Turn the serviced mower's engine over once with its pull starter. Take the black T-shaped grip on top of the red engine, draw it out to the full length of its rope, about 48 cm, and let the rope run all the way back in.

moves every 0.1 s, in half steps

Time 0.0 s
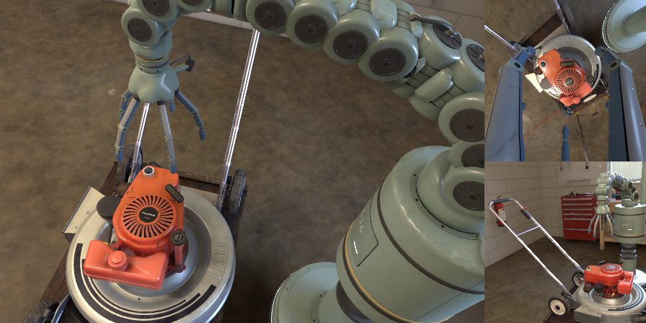C549 R471649388500600500483500401182t500400692i595469692m559581692r441581692l405469692e520558378

Ri498501500m499498500r501498500l502501500
Ri494502501m496495501r504495501l506502501
Ri479507506m494492502r506492502l521507506
Ri479507505m494491502r506491502l521507505
Ri479507504m494492501r506492501l521507504
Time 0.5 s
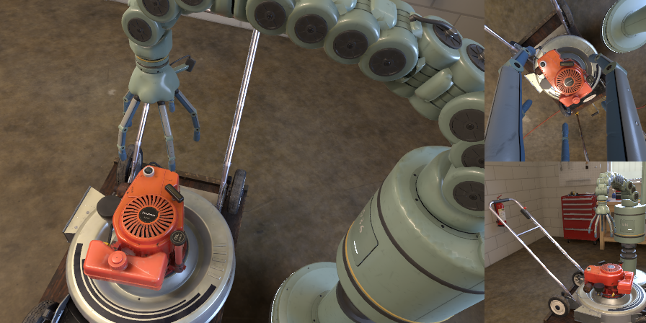C549 R471649388500600500483500401173t500400692i576475696m553572693r447572693l424475696e520558378

Ri479507503m495493501r505493501l521507503
Ri479507501m495493500r505493500l521507501
Ri479507500m495494500r505494500l521507500
Rt500499500i479507499m496494500r504494500l521507499
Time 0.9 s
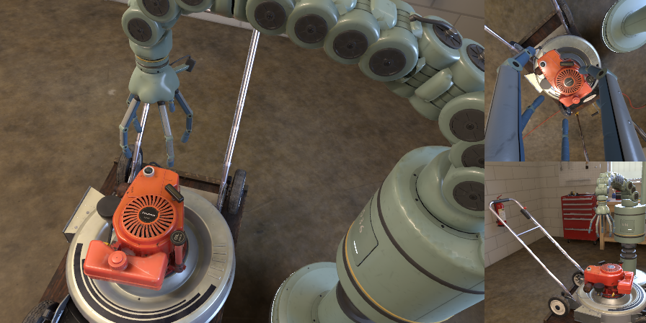C549 R471649388500600500483500401157t500400692i549484698m546563694r454563694l451484698e520558378

Rt500497500i479507498m496494499r504494499l521507498
Rt500497499i483506497m496494499r504494499l517506497
Rt500496499i488504497m496495499r504495499l512504497
Rt500496499i492503497m496495499r504495499l508503497
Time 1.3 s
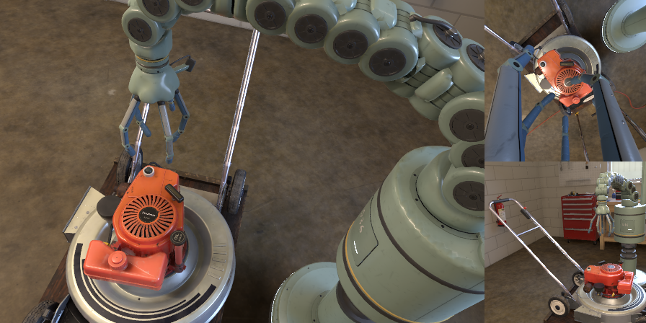C549 R471649388500600500483500401149t500397691i528491696m541556693r459556693l472491696e520558378

Rt500496499i494502496m497495498r503495498l506502496
R500502502t500497499i496501497m498497499r502497499l504501497
R505510503497504503500
R510520508489508504500i499500500l501500500
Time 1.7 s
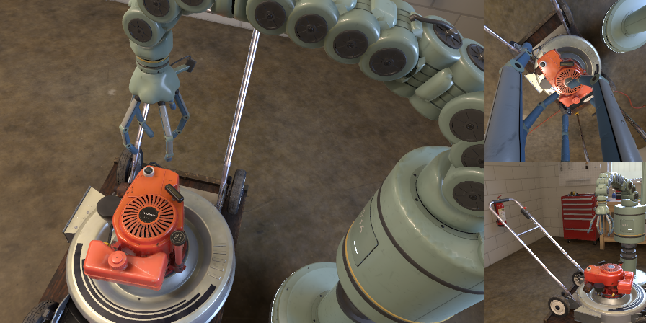C549 R471650389499600499482499402144t500391690i520494691m537551691r463551691l480494692e520557378

R516534515482514510500t500499500
R519546521478518513500
R525552519474522514500
R525556519474522514500
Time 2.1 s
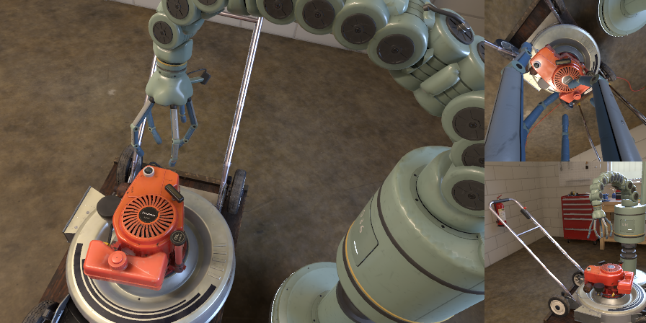C549 R475659391491598484471482406144t500390689i519494692m537551691r463551691l481494692e525558388

R522556518474520514500
R520556518474520514500
R520558518474522514500
R517558515474522514500
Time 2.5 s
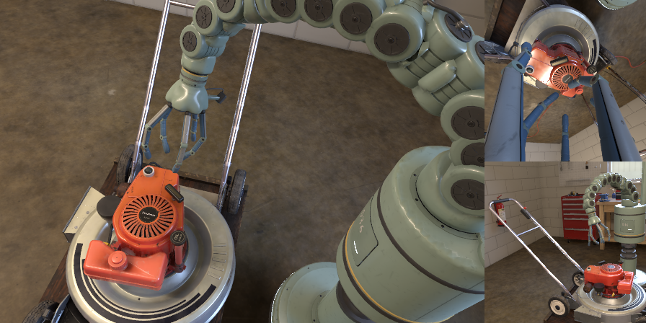C549 R478669394480593470461464415144t500390689i519494692m537551691r463551691l481494692e532565400

R517558513476522513500
R517558515476520513500
R517558513474520514500
R515562511474520514500
